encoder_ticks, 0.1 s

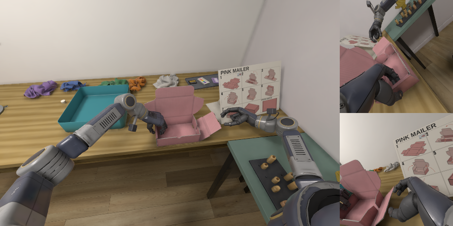R joints 79 48 -63 66 109 -64 -11, 539 -376 99, 20 84 -50, 98 -17 10, 40, tips 15 19 124, 24 74 125, 6 75 126, -10 40 66, -21 39 59. L joints 12 67 -69 55 88 -68 -62, 565 -33 45, 9 0 -100, 7 100 0, 21, tips 15 -29 124, 23 -65 125, 6 -65 125, -10 -40 66, -22 -39 60. Torso joints 536. Base. Head -10 43. Camera 115 -17 602, 71 -13 -69, -18 -98 0
2942,2599,1334,2802,3283,1318,1925,40,15,19,124,24,74,125,6,75,126,-10,40,66,-21,39,59,2179,2808,1259,2679,3053,1273,1340,21,15,-29,124,23,-65,125,6,-65,125,-10,-40,66,-22,-39,60,536,0,0,2048,1930,2542

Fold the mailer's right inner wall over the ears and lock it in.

2943,2598,1334,2803,3282,1318,1926,41,15,19,125,24,74,125,6,75,126,-10,40,65,-21,39,59,2174,2787,1258,2662,3047,1288,1319,21,15,-28,124,23,-65,125,6,-65,125,-10,-40,66,-21,-39,60,536,0,0,2048,1929,2542
